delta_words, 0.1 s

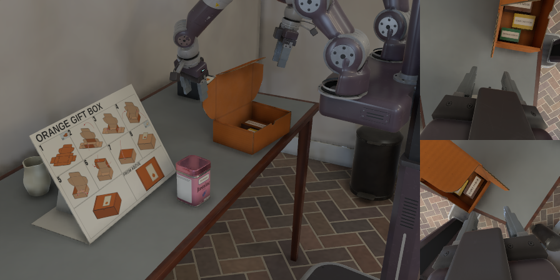R 251 564 1865, -24 97 -3, -12 0 99, 61. L -44 589 1601, 12 93 34, 78 12 -62, 57. Base. Camera 1579, 0 43 90, 100 0 0

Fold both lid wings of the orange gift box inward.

R left 3 down 5 away 30 tipaway 1 ccw 13 tipleft 2 L right 0 B500500500
